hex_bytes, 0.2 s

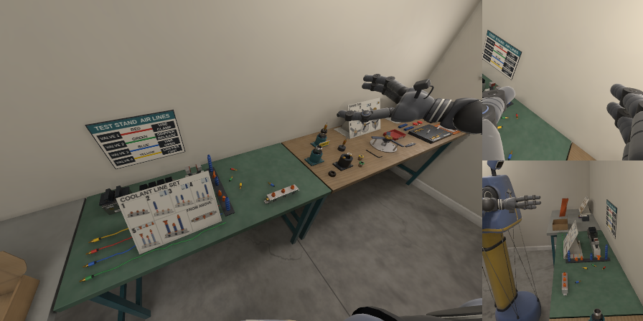R 390 217 565, -66 10 75, 65 -41 63, 140, tips 0 -82 177, 15 80 179, -15 80 179. Camera 1759, 0 66 75, 100 1 0

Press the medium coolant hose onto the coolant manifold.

6D564390087D7998392D780083B7F78007A27F78007A27F7
